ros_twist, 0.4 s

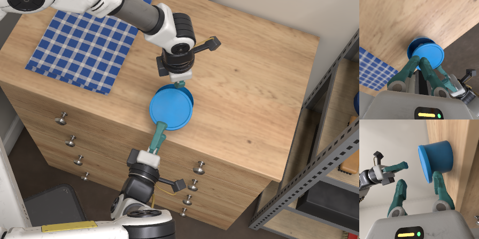R 469 -9 86, 71 71 0, 0 0 -100, 55. L 552 74 143, 9 -2 -100, -24 -97 0, 0. Camera 275 -356 1078, 23 33 -91, 90 -43 7

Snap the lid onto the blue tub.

right_twist: {linear: {x: 0.029, y: 0.028, z: 0.028}, angular: {x: 0.00, y: 0.00, z: 0.00}}
right_gripper: {position: 0.055}
left_twist: {linear: {x: 0.000, y: 0.000, z: 0.000}, angular: {x: 0.00, y: 0.00, z: 0.00}}
left_gripper: {position: 0.000}
